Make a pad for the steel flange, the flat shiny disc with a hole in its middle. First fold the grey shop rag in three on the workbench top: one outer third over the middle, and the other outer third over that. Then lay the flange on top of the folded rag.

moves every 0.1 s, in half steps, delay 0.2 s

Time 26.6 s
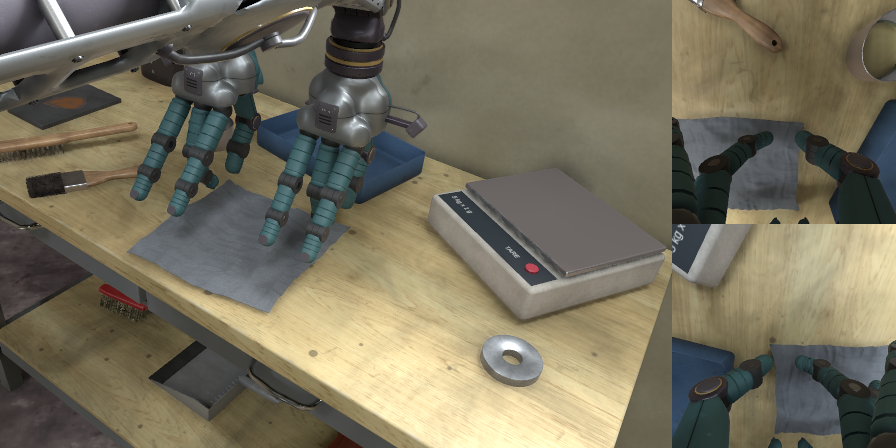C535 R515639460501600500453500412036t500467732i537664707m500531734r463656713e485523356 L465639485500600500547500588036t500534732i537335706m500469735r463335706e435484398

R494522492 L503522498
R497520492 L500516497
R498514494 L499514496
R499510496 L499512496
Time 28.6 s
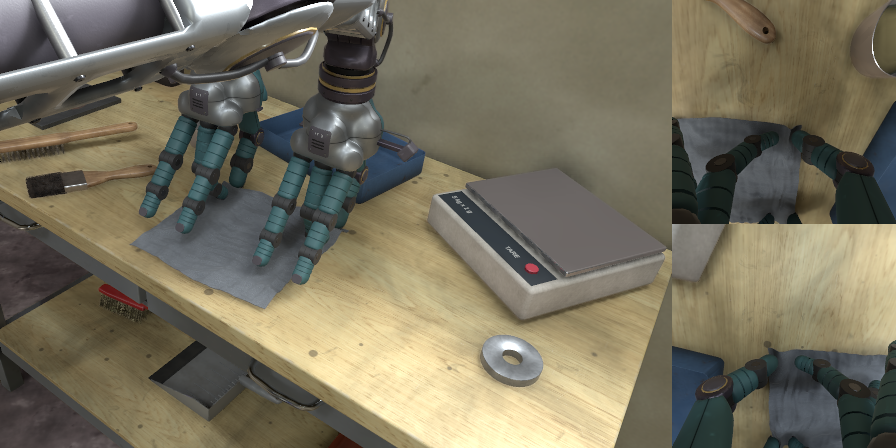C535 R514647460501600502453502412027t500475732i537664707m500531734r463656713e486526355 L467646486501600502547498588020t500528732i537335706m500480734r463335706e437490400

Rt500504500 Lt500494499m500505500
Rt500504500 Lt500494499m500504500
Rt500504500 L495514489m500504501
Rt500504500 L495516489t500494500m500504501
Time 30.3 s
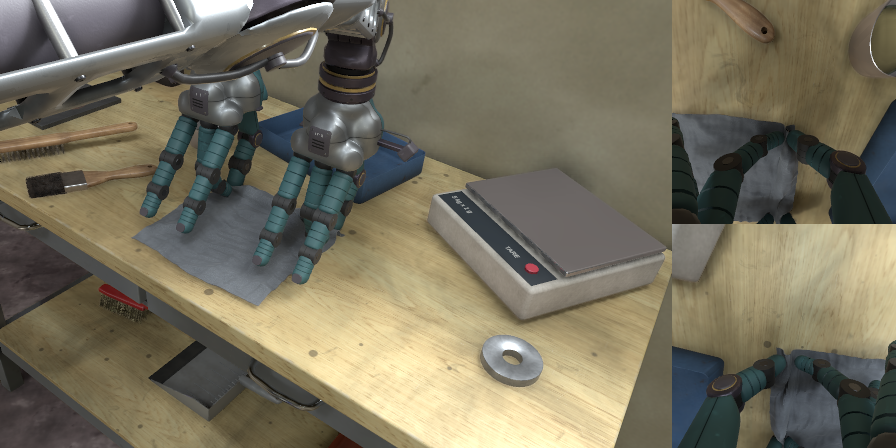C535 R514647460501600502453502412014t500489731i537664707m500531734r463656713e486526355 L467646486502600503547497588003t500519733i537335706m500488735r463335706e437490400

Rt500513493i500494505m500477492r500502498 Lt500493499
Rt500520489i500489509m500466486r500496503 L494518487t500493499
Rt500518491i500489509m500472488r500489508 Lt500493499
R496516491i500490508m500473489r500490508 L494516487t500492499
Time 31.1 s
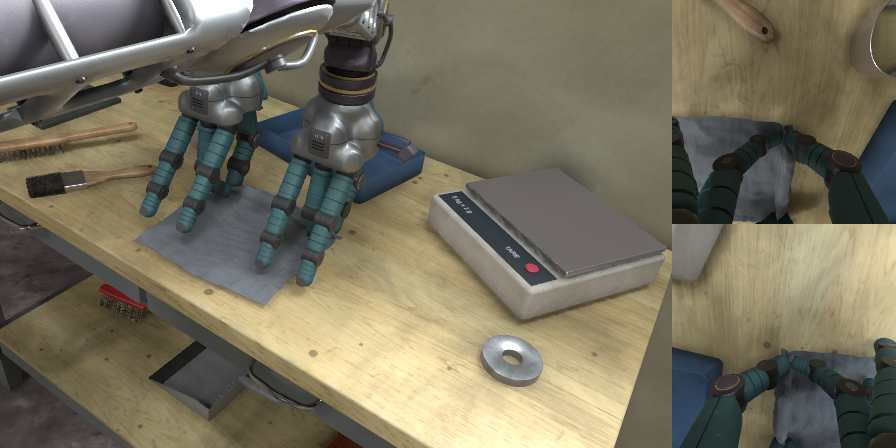C535 R514647460501600502453502412000t500495729i537649719m500523731r463648720e486526355 L467645486501600502547497588001t500515733i537335706m500486735r463335706e437490400

Ri500489506r500490505 Lt500474488i500510508m500537481r500510508
Rr500492504 Li500512509r500512509
R496520491i500495503r500494503 Lt500475488i500510508r500510508
Ri500494502r500494503 Li500511507r500511507
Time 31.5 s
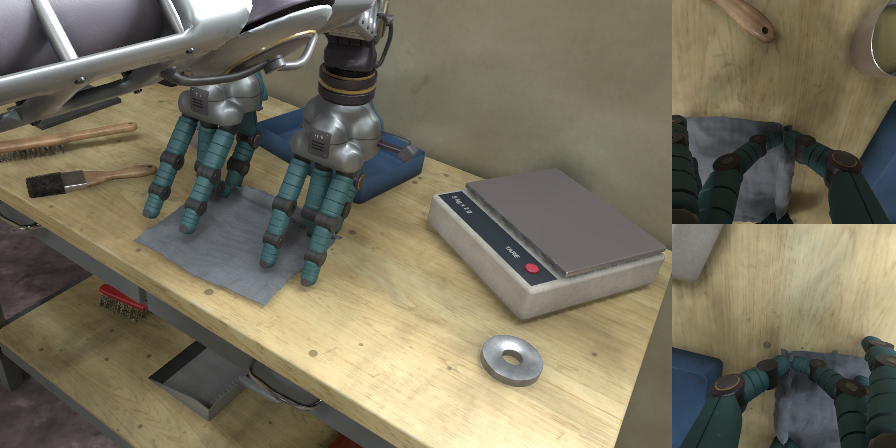C535 R514647460501600502453502412000t500495729i537635728m500523731r463635728e486527355 L467646486501600502547498588000t500514732i537344714m500487735r463344714e437490400

Ri500495502r500494502 Li500510507r500510507
R496518491i500497501 L495516489
R496506491495500503500i500497501r500498501 L495504489495500503500i500507504r500507504
R495488489 L494490487493500505500i500502501r500502501
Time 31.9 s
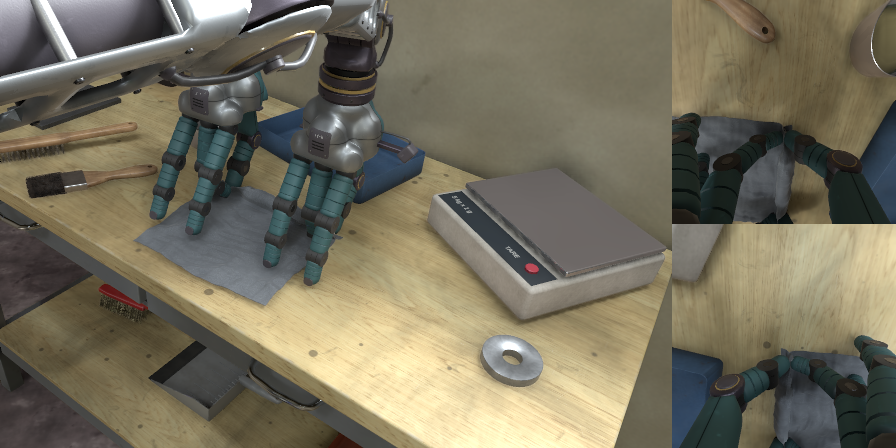C535 R514647460501600502453502412000t500495729i537627731m500523731r463626731e486527355 L467646486501600502547498588000t500514732i537358724m500487735r463358724e437490400

R492474489 L495476489493500505500i500501500r500501500
R494464487498500501500r500499500 L495464489i500503501r500503501
R493460483m500472489 L492460486
R492464481 L491464484i500505503r500505503
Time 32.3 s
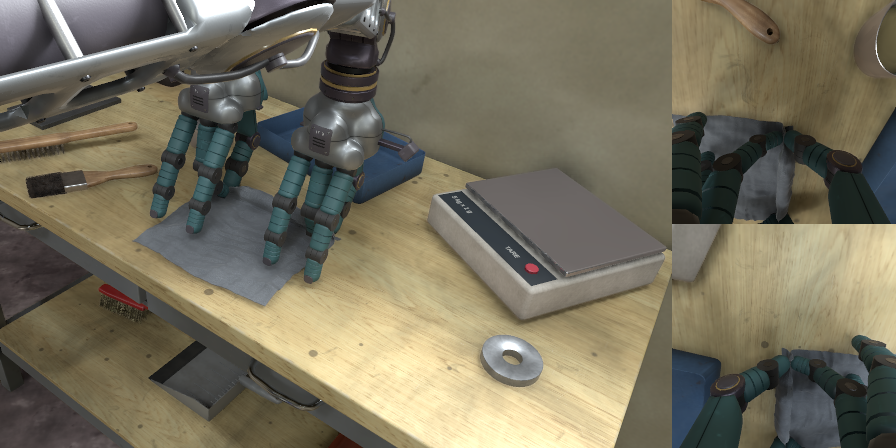C535 R514646459499600500453499412000t500495729i537624732m500523731r463625732e486525355 L467644485499600499547501588000t500514732i537363727m500487735r463363727e437489400

R495476486 L494478487i500506503r500506503
Rt500518491 L498490494
Rm500472488 Li500503501r500503501
R499498498 Li500503501r500502501
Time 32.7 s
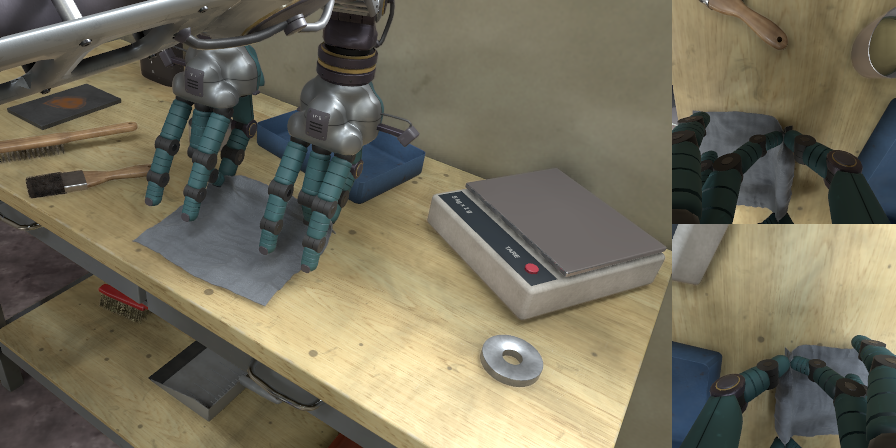C535 R512639456499600499453499412000t500495729i537624732m500522732r463624732e489519352 L465638482499600499547501588000t500514732i537368730m500487735r463368730e436484397

Li500503501r500503501
Li500503501
R498496494 Li500502501
R498496494 L499496496r500502500
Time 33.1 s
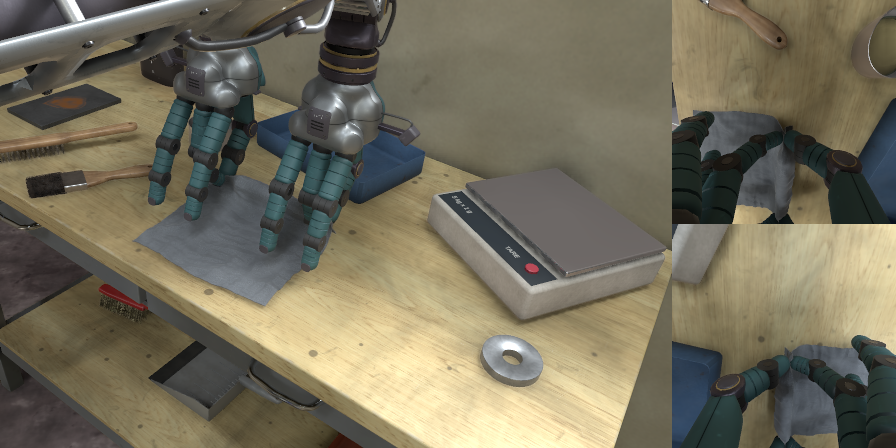C535 R512639457499600499453498412000t500495729i537624732m500522732r463624732e488519353 L465638482499600498547502588000t500514732i537373732m500487735r463373731e436484397

L499496496i500501500r500501500
hold
hold
R492492489 L494490487
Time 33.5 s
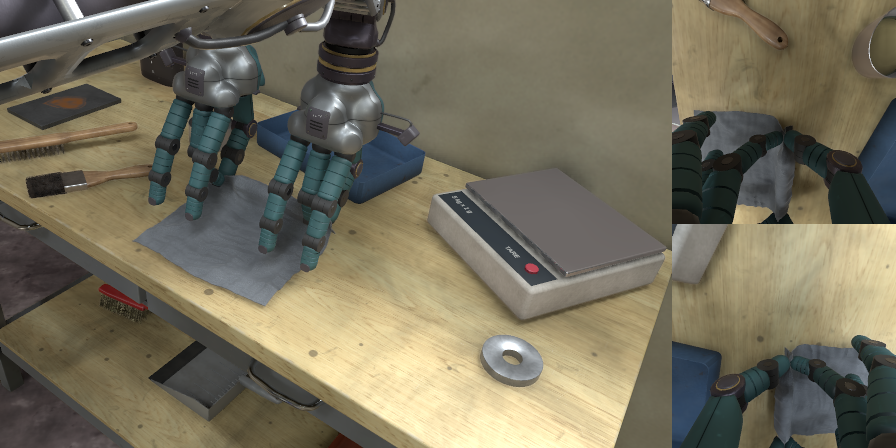C535 R512639456499600499453498412000t500495729i537624732m500522732r463624732e489519352 L465638482499600498547502588000t500514732i537376732m500487735r463376732e436484397

R487486478 L486486476
R480484465500500497500 L479486463502502499500
R476488458502498499500 L474490457
R474504460 L474502457
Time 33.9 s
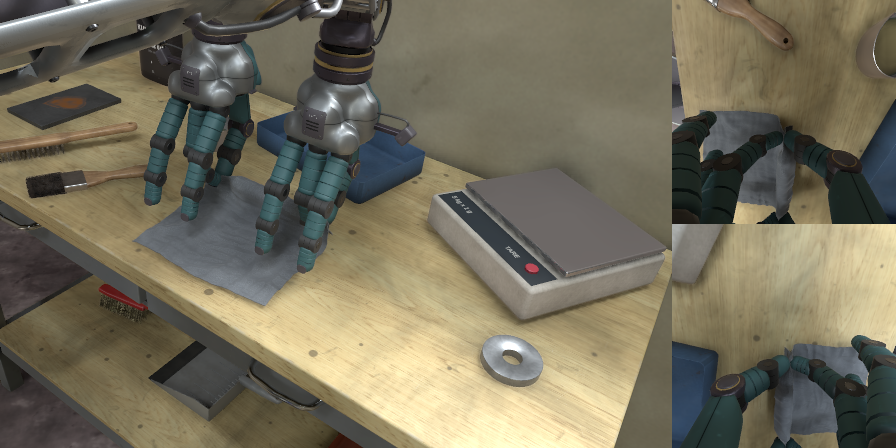C535 R510638454499600499453499412000t500495729i537624732m500522732r463624732e490516350 L463636479499600499547502588000t500514732i537376732m500487735r463376732e436481396

R480516465500500500500 L475516461500500500500
R486522473 L482522471
R488516484i500501500r500501500 L487516482500500500500t500476488i500499500m500536481
R493506490t500507495i500511495m500481492r500511495 L493506490t500486492i500489495m500524488r500489495
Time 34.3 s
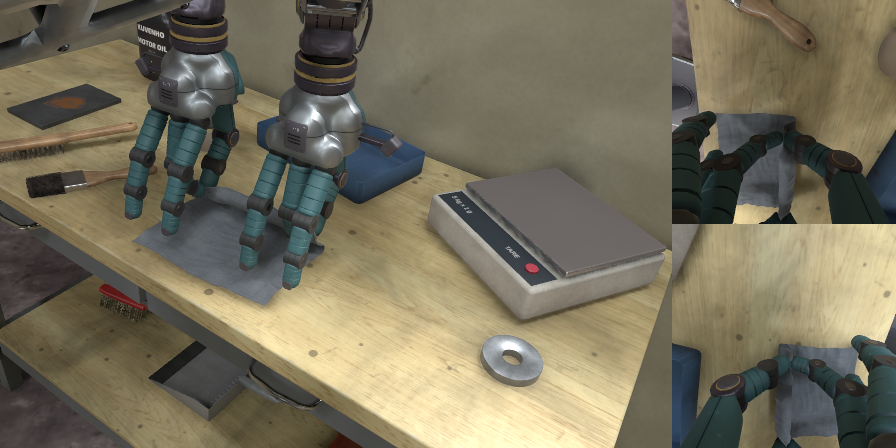C535 R505640446501600500453501412000t500495729i537624732m500522732r463624732e495508344 L458639471500600500548500588000t500514732i537376732m500487735r463376732e434475392

Rt500486500i500522488m500497499r500522488 Lt500506497i500474485m500500496r500474485
Rt500475502i500529483m500509502r500534479 Lt500519500i500476486m500483500r500475486
R499496496t500471503i500526483m500513504r500529480 Lt500521500i500479486m500478501r500474483
Rt500478502i500520485r500519485 Lt500518501i500483487m500480502r500481486
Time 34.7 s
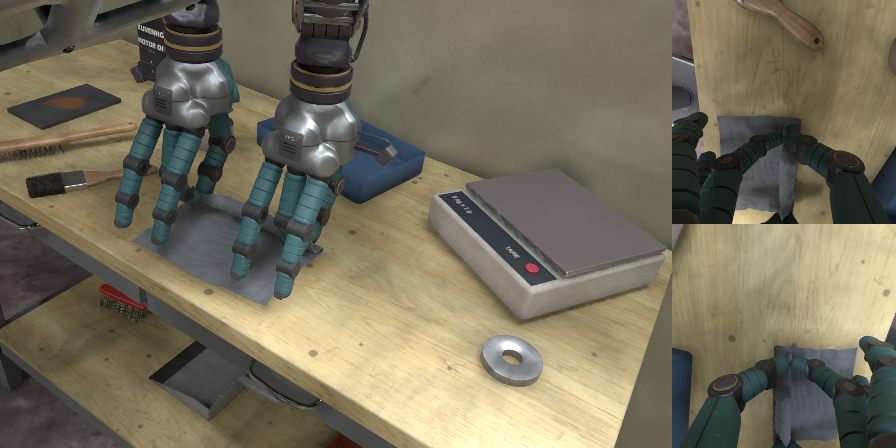C535 R504642445501600500453500412002t500490729i537639725m500520731r463639725e496507343 L457640470500600500548500588001t500517731i537359724m500488732r463359724e434474392

Rt500489501m500505501 Lt500508501i500486489m500492501
Rr500503497 Lt500502500
hold
hold
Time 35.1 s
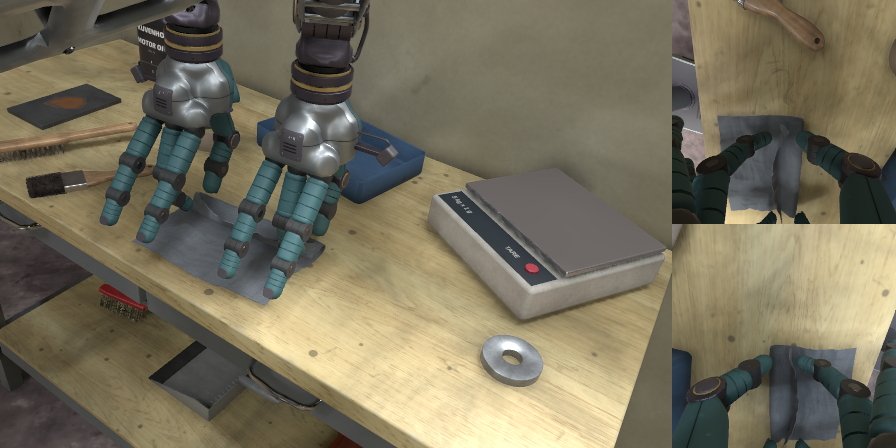C535 R504642445500600499453500412040t500465732i537662709m500533735r463664707e496508343 L457641470500600500548500588041t500536732i537338708m500467734r463337708e434475392

hold
hold
R500496500 L500496497
R501498502 L502496499
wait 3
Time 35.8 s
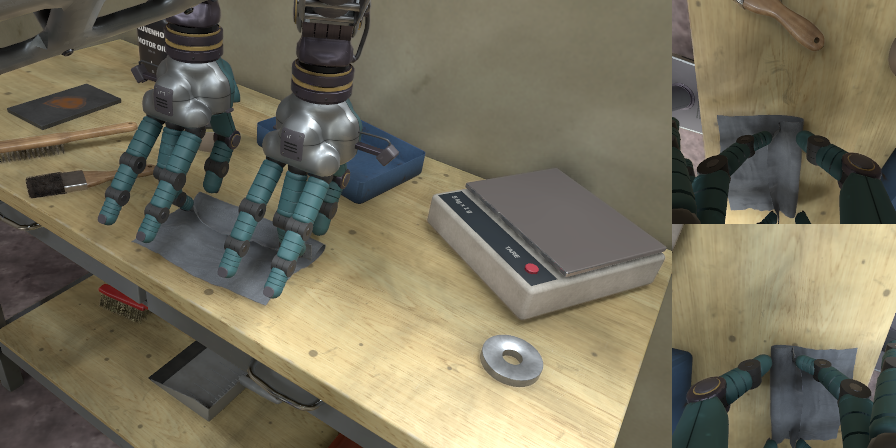C535 R505642445500600499453499412040t500465732i537662708m500533734r463664706e496508344 L457640470500600500548500588040t500535732i537336706m500467735r463337708e434475392

R493492483502500499500t500502500m500498500 L492494486t500498500m500502500
R485488469t500503499i500501499m500495499r500498502e517486476 L483490473t500497499i500502502m500505498r500500499
R477484450t500502500i500502498m500499500r500501500 L473486455t500498500i500501500m500502500r500499499
R472482439501500502500t500504499i500501499m500495499r500498502 L466484445t500497500i500502502m500505499r500500499
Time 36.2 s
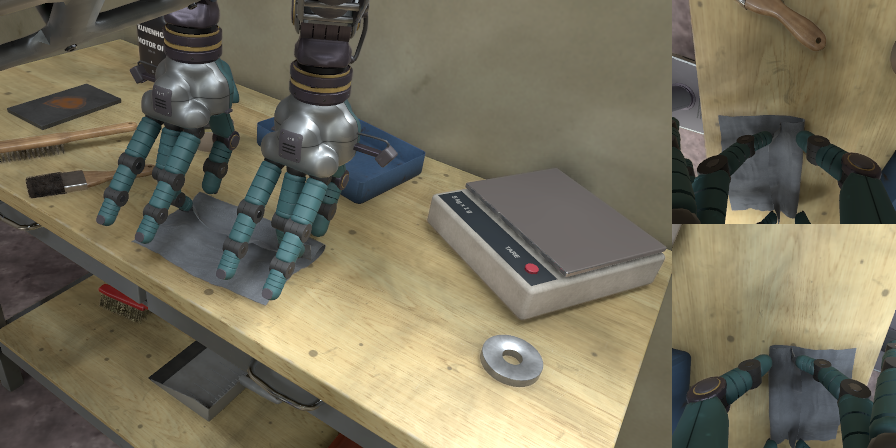C535 R504642444501600500453500412038t500465732i537662708m500532734r463664706e496507343 L456640469500600499548500588039t500535732i537336706m500468735r463337708e434474392

R469484431t500500501i500503497m500501501r500501499 L460484440t500500501i500499499m500499501r500496496
R468488430 L461486437501500502500r500494495
R467490433r500501499 L462490439t500501500r500494494
R471490438i500504496 L466490445498498501500
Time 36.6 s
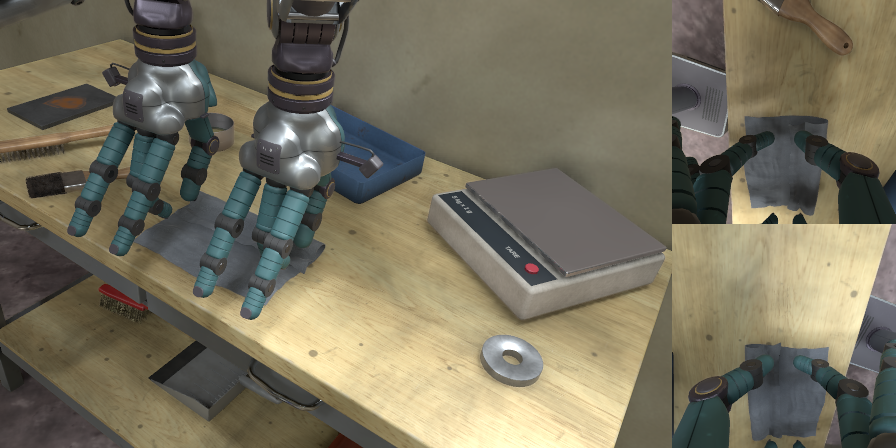C535 R498639433501600502453502412032t500468731i537661709m500528734r463663708e501497334 L450638459501600501548499588033t500533732i537337707m500471734r463342712e431466387

R478492452m500501500 L471492459
R486494466497500502500 L479494471
R493494483 L490496485
hold
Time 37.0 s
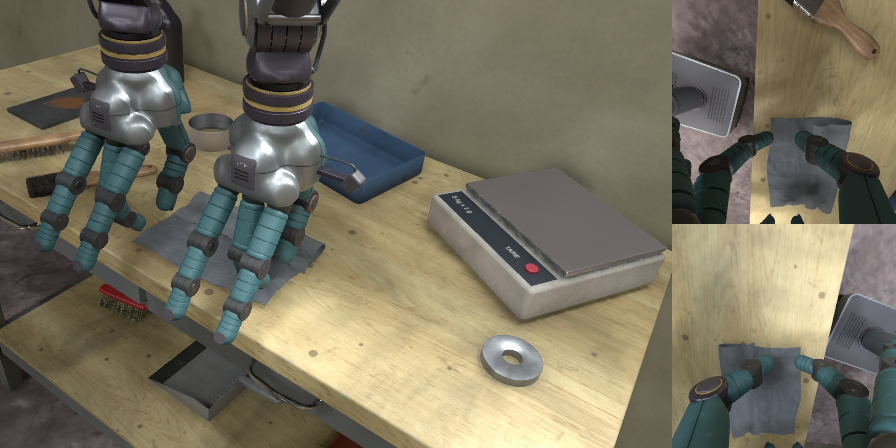C535 R492638420501600502453502412036t500466732i537661710m500531735r463664707e503488327 L442637447501600501547498588036t500533732i537336707m500470735r463336706e427458383

L499498498
R499498498
hold
hold
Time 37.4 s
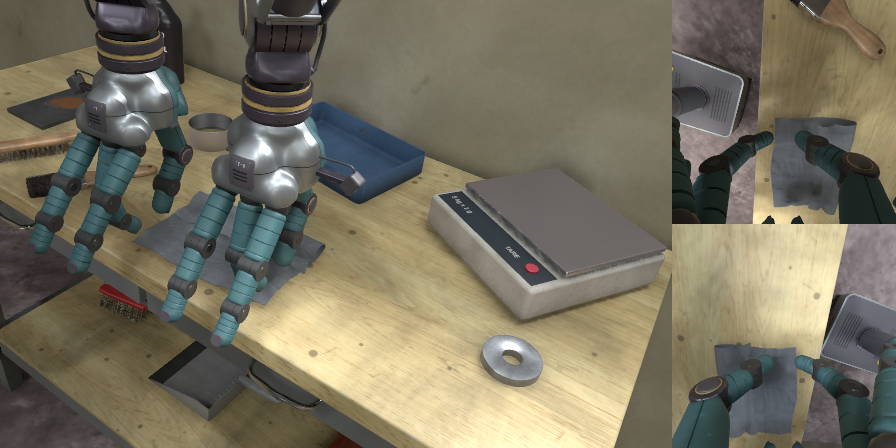C535 R491638419500600501453501412036t500466732i537661710m500531735r463664707e503487326 L442637446500600501547499588036t500533732i537336707m500470735r463336706e427457383

hold
R496496498 L497496500
hold
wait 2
R496506498500502500500 L500504497500502500500
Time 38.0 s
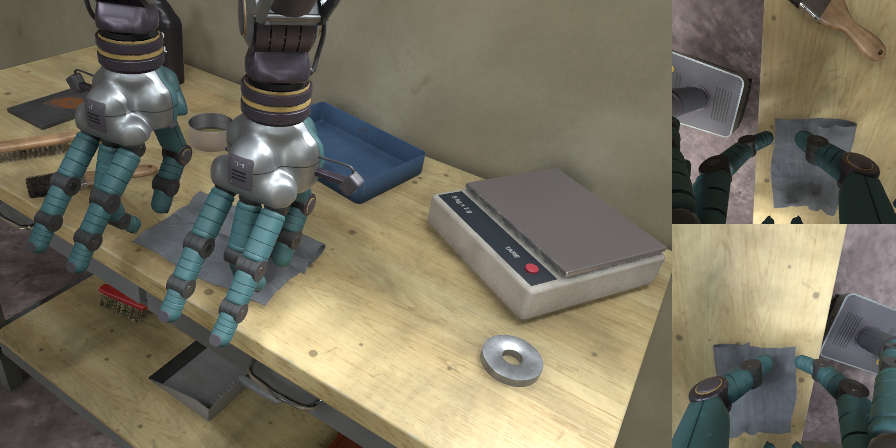C535 R491638419500600501453501412036t500466732i537661710m500531735r463664707e503487326 L441637446500600500547500588036t500533732i537336707m500470735r463336706e427458383

R488522501500504500500 L502518499500504500500
R485534503500504500500 L504530502500506500500
R486536505500504500500 L502532503
R493530500 L500528500502502499500
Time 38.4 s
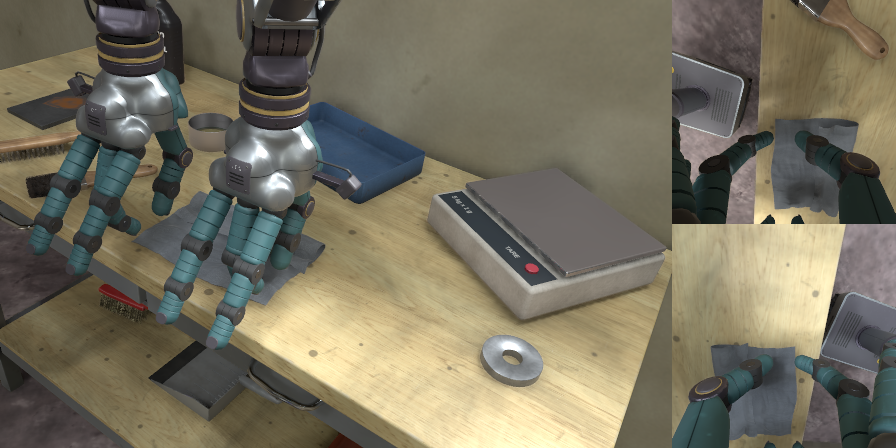C535 R490640419500600500452500412036t500466732i537661710m500531735r463664707e503489327 L441639446500600500548500588036t500533732i537336707m500470735r463336706e428459384

R496526498 L499522498502502499500
R499518496502500499500 L499516496
Rt500498500 L500512497
R498512494 L499514496
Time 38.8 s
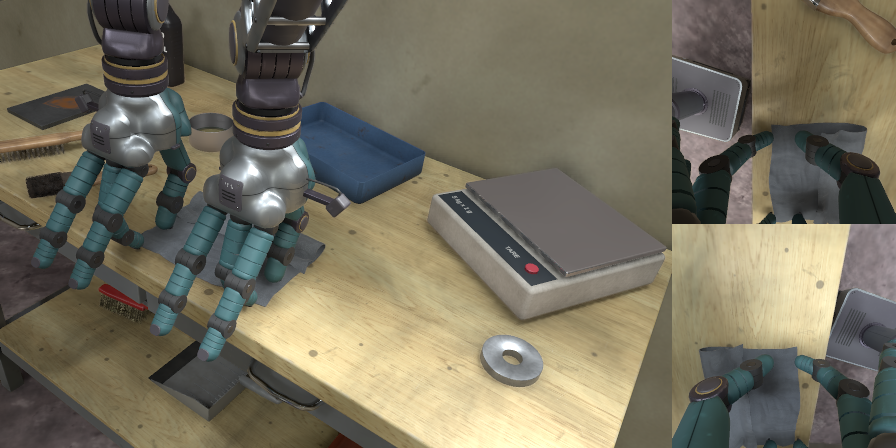C535 R488646420500600501450501413035t500468732i537661710m500531735r463664707e502492330 L442646447500600500550500586036t500533732i537336707m500470735r463336706e430464388

L500512497t500501501
Rt500504501i500503497m500496501 L500510497t500497501m500504501
Rt500503501 L499508496
R498510497t500499501 Lt500496501
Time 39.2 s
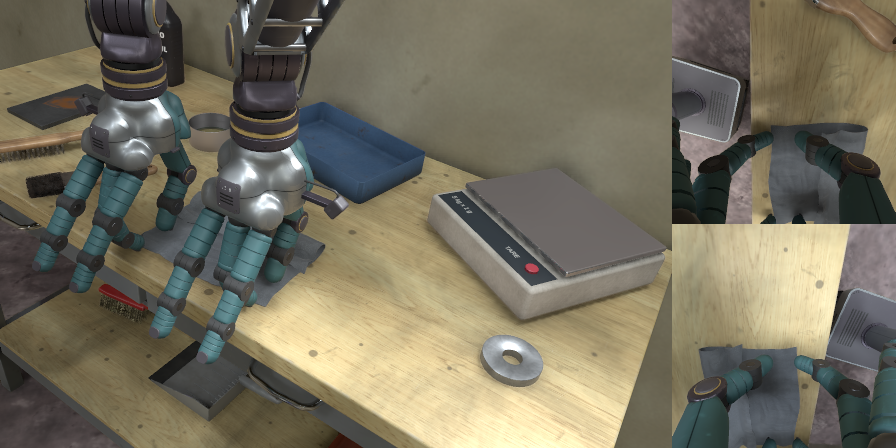C535 R488647420501600502450502413035t500466731i537661710m500530734r463664707e502492330 L442646447500600501550499586035t500533731i537336707m500470734r463336706e429464388

Rm500495500 L498510497t500496500m500505500
Rm500495500 Lt500501500m500505500
Rt500498500m500495500 Lm500505500
R500510497m500495500 L498508497m500505500
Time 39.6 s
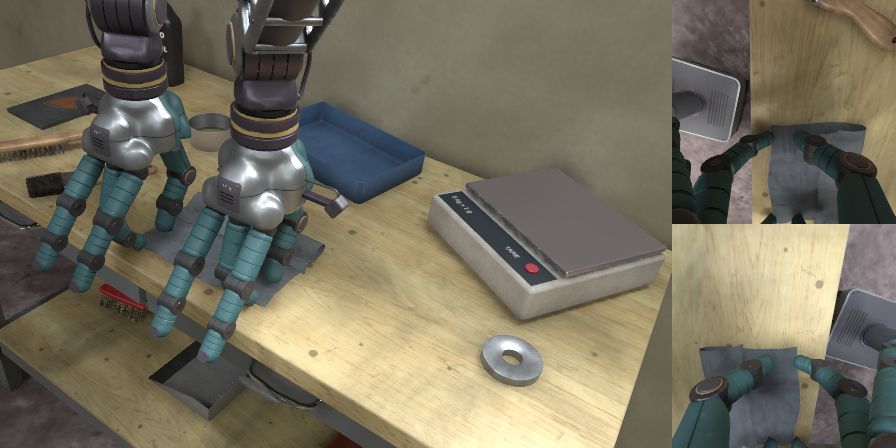C535 R488646420501600501450501413032t500467732i537659711m500528735r463664707e502492330 L442646447501600501550499586030t500530732i537336707m500472735r463336706e429464388

Rm500495500 Lm500505500
R500508497m500495500 Lm500505500
L499510498m500505500
R500510497m500496500
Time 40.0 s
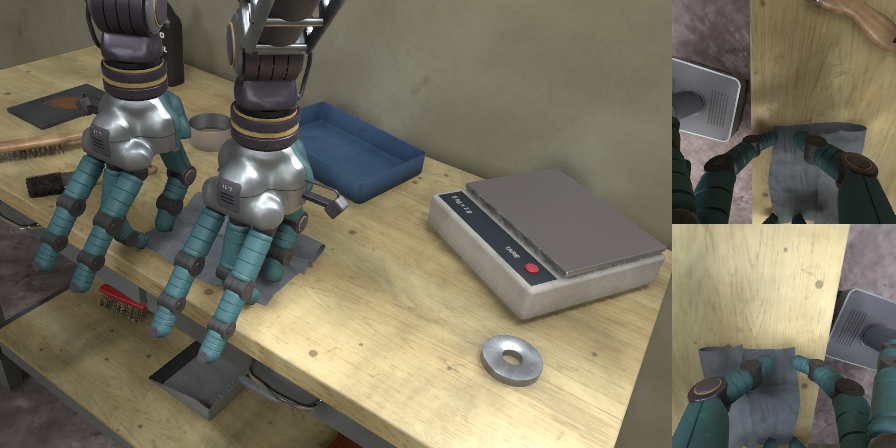C535 R488647420500600501450501413028t500467731i537659711m500523734r463664707e502492330 L442646447501600501550499586025t500531731i537336707m500477734r463336706e429464388

Rm500496500 L498508497m500504501
Lm500504501
Rm500496501 Lm500504500
Rm500496501 Lm500505500
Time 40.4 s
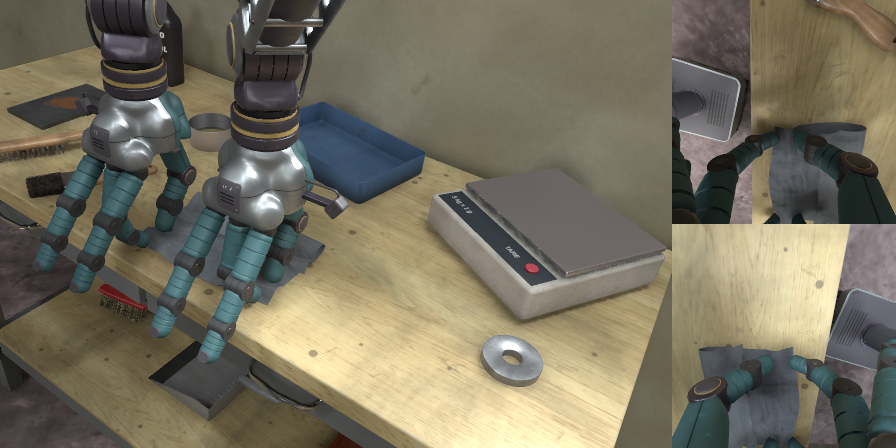C535 R488647420500600501450501413024t500467731i537659711m500520734r463664707e502492330 L442646447501600501550499586022t500531731i537336707m500481734r463336706e429464388

Lm500505500
Rm500495500 L499510498m500505500
Rm500495500 Lm500504500
Rm500495500 Lt500502501m500504500
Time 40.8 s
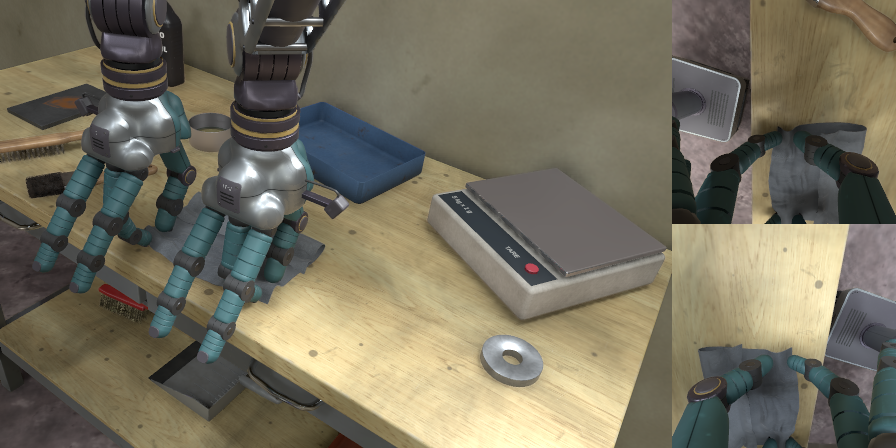C535 R488647419500600501450501413023t500466731i537659711m500517735r463664707e502492330 L442646447501600501550499586017t500531731i537336707m500485734r463336706e429464388

Rt500498501m500496500 Lm500504501
Rm500496500 Lm500504501
Rm500496500 Lm500504500
Rm500496501 Lm500505500
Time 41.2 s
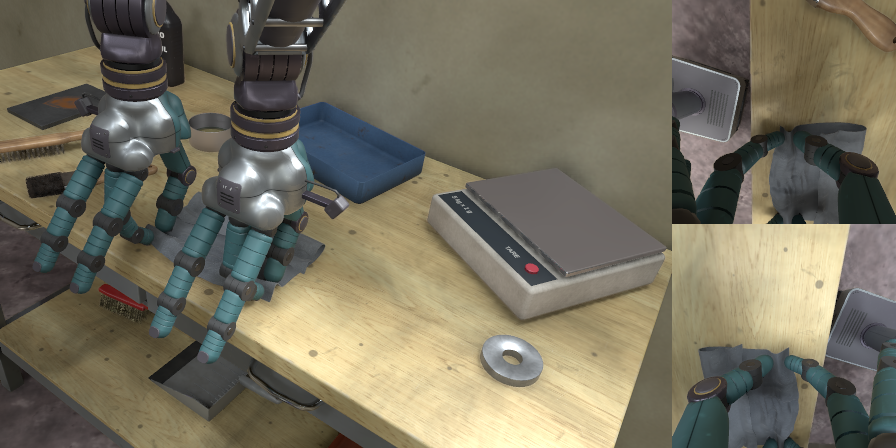C535 R488647420500600501450501413017t500467731i537659711m500512734r463664707e502492330 L442646447501600502550498586013t500531731i537336707m500490734r463336706e429464388

R500510497m500496501 Lt500497499i500501501m500506497r500501502
Rm500496501 Lt500488496i500508507m500518491r500505505
Rt500502500m500495498r500499501 Lt500480493i500510508m500528484r500510508
Rt500511497i500501499m500483492r500493506 Lt500480493i500510508m500527485r500510508
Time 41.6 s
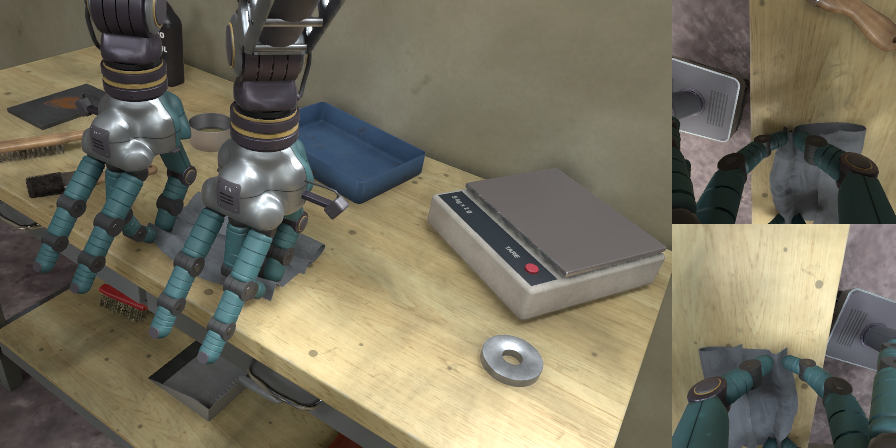C535 R488647419501600501450501413013t500467731i537659711m500508734r463664707e502492330 L442646447501600502550498586006t500530730i537337707m500496733r463336706e429464388

Rt500520494i500496504m500472485r500490508 Li500510508r500510508
Rt500521493i500491507m500472484r500490508 L495508493i500510507r500510507
Ri500489508r500490508 Li500511507m500526485r500510507
R497506492i500490507r500490507 Li500511507r500511507
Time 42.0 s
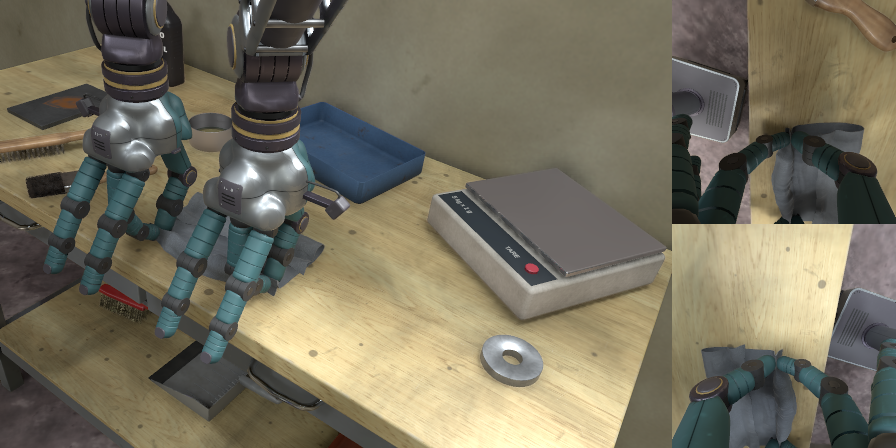C535 R488647420501600502450502413000t500472730i537656714m500499731r463657713e502492330 L443647448501600502550498586000t500526729i537349718m500499731r463348716e429464388

Ri500489507r500489507 Li500511507r500511507
Ri500489507m500474485r500489507 Li500511506r500511506
R497500495i500489506r500489507 L497500495i500509505r500511506
R498488497494500502500i500491505r500489506 L496486498492498503500i500507503r500511505
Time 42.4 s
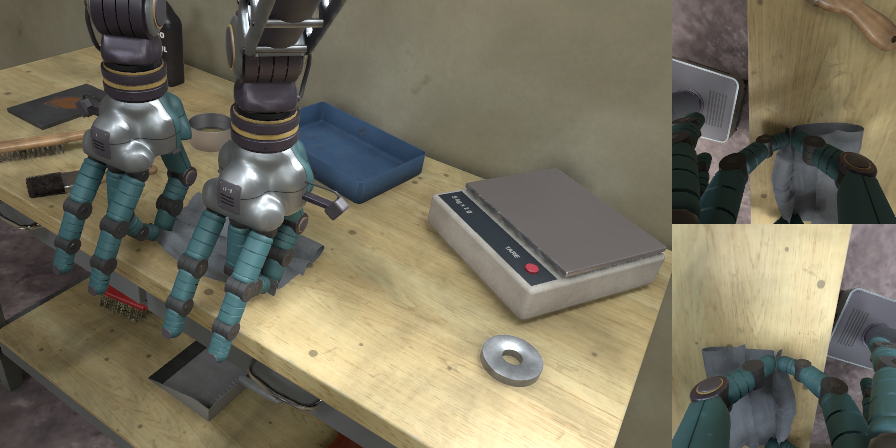C535 R488647420501600502450502413000t500472730i537643723m500500731r463644721e502492330 L443647447501600502550497586000t500526729i537363726m500499731r463361725e429464388

R500476500i500493504r500489506 L498474501i500507503r500510505
R502466503497500502500t500519493i500493503r500490505 L501466504
R503464505r500492504 L503464505i500504502
R506466508 L507464510
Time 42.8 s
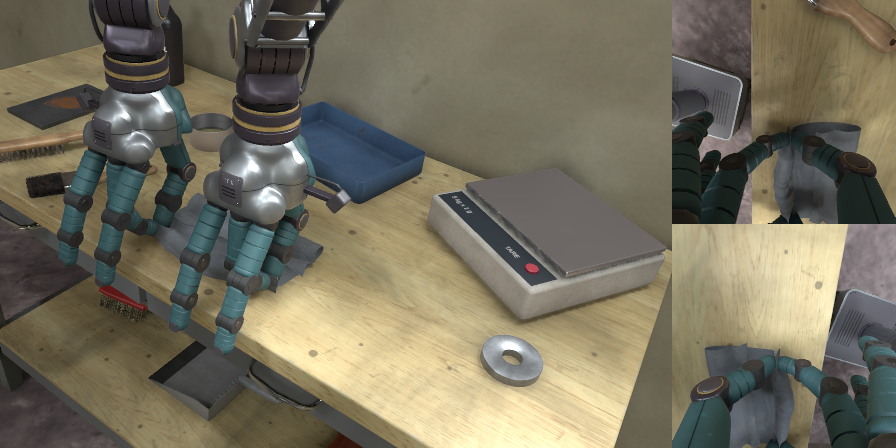C535 R488644420500600500450500413000t500472730i537632729m500500731r463631729e501492330 L442643448500600499550501587000t500526730i537373731m500499731r463374731e429463387

R504474509i500496501r500497501 L506474508
R503486505 L503488505
hold
hold
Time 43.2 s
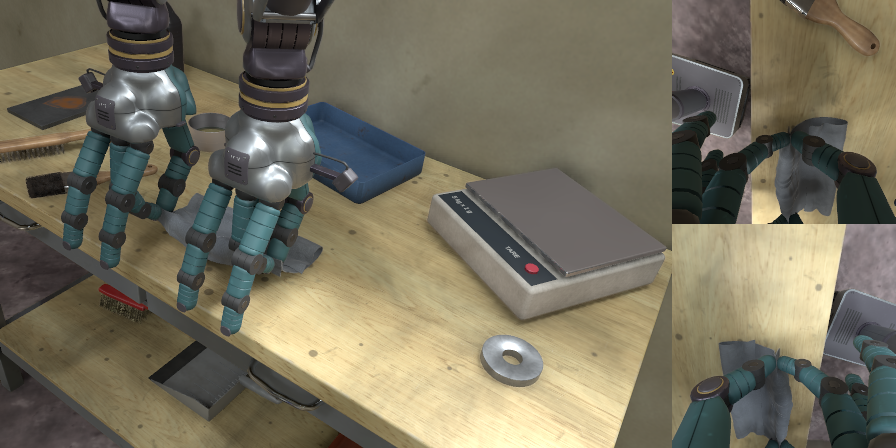C535 R490638422499600499450499413000t500472730i537625731m500500731r463624732e501490330 L443638450500600499550501587000t500526730i537376732m500499731r463376732e429460385

hold
L498496497
R501494504 L502494503
R508490514 L509490513
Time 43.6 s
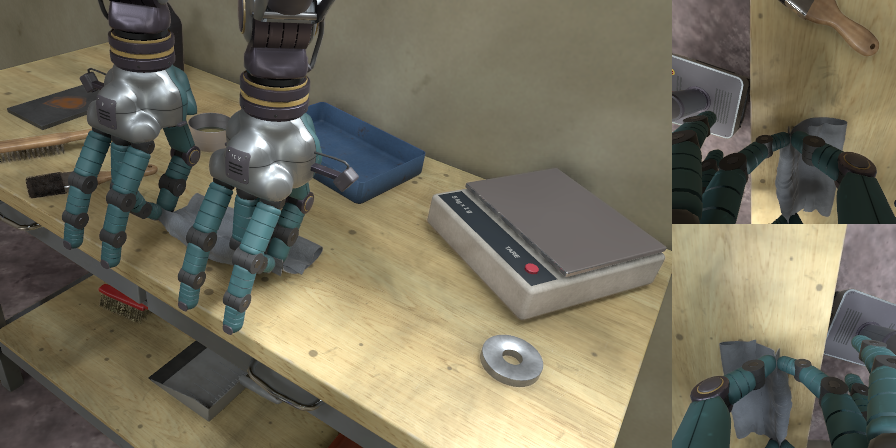C535 R490639422499600499450499413000t500472730i537624732m500500731r463624732e501490330 L444638450500600499550501587000t500526730i537376732m500499731r463376732e429461385

R514486527 L516488526
R522486538502500499500 L521488537
R527490545 L526492543
R529498548 L526498548503500500500
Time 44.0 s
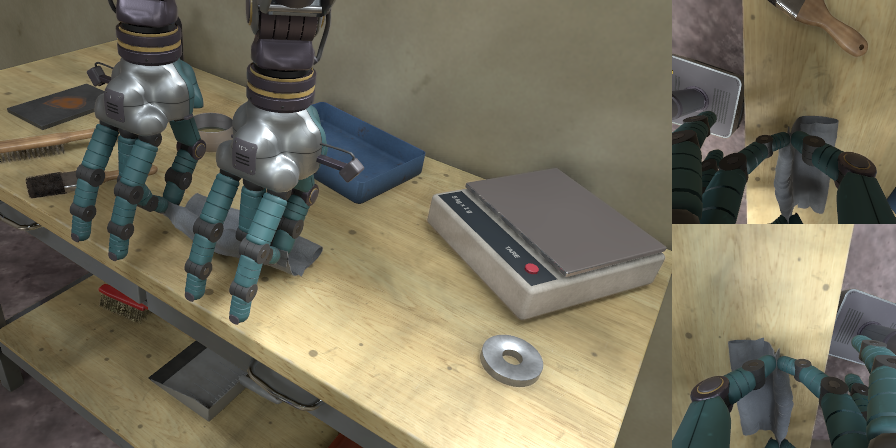C535 R492637426499600499450499413000t500472730i537624732m500500731r463624732e501491331 L446636454500600499550501587000t500526730i537376732m500499731r463376732e429462385

R527510545 L525508546
R524518542503500498500 L523518540
R520520535 L519520531
R513516525 L516516523503502498500
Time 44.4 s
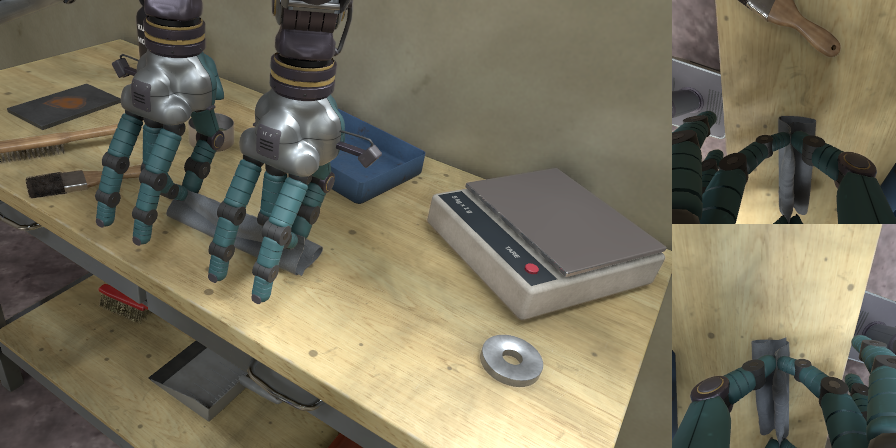C535 R498638437499600499450498413000t500472730i537624732m500500731r463624732e499498337 L452637464499600499550502587000t500526730i537376733m500499731r463376732e433468388

R509510513t500517494i500504499m500478487r500504498 L509508513t500484494i500496498m500522487r500496498
Rt500508498i500519490m500499496r500519490 L501502502t500493498i500481490m500502496r500481490
Rt500498501i500524487m500522502r500529483 Lt500504501i500469481m500479502r500472484
Rt500493502i500528482m500530504r500527483 Lt500508503i500471482m500471504
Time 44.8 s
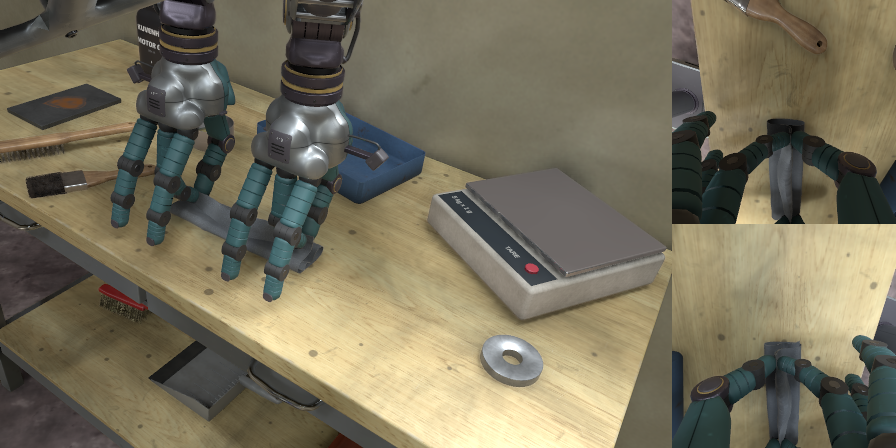C535 R501642442500600499450499413000t500473730i537627731m500500731r463626731e497504341 L455641469499600499550501586000t500526730i537374732m500499731r463374732e434474391

Rt500490503i500524482m500530505r500520486 Lt500510503i500479485m500470504r500479485
Rt500494502i500516488m500516503r500513490 Li500488490m500485502r500484488
Ri500509493m500505501r500509493 Lt500503501
R499496498 Lt500501500m500501500
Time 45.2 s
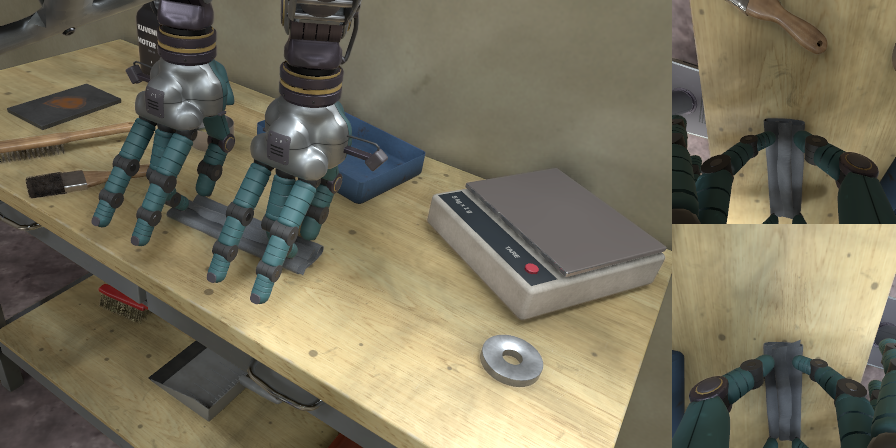C535 R501642442500600500450500413034t500467732i537659711m500530735r463658712e497504341 L455641468500600500550500586034t500532732i537340710m500470734r463344713e434474391

Li500494495
Ri500501499 Li500494494
Li500494494
Li500495495
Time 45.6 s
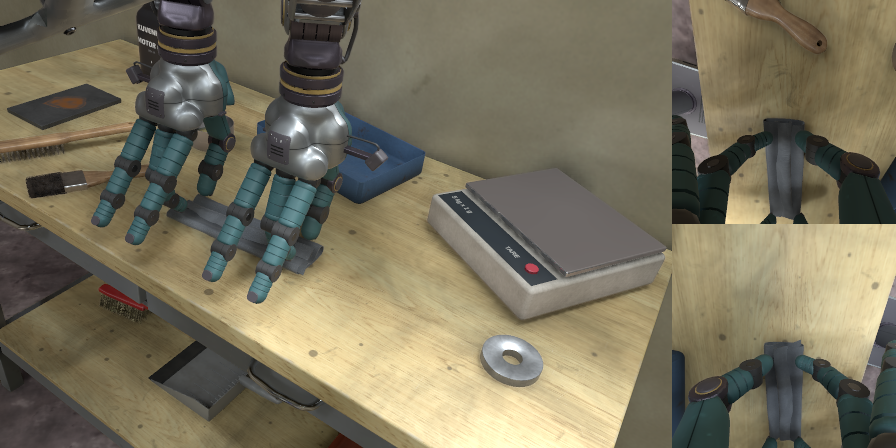C535 R501642442500600500450500413037t500466732i537662708m500532735r463665706e497504341 L455641468500600500550500586037t500534732i537340710m500469734r463337708e434474391

Li500494494
R501496502503500498500t500495500m500504500 L503498500503500498500t500505500m500495500
R502498513508500497500 L510498503507500495500
R503498518509500496500 L511498502508500494500t500504500
R498500511509500496500 L512500499510500493500
R496502505511500495500 L508502497511500495500
